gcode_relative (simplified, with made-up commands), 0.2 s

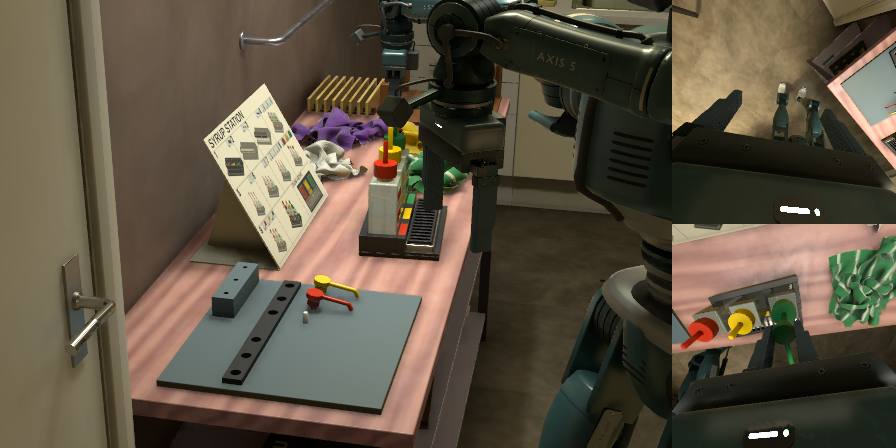R 95 -811 247, 0 0 -100, -46 -89 0, 28. L 436 202 438, 0 0 -100, 0 -100 0, 110. Base. Camera 909 1178 884, -30 -87 -39, -95 33 0

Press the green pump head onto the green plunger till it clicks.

T1 G91 G1 X0.0 Y-0.2 Z-4.9 A0.0 B0.0 C0.0 S18.5
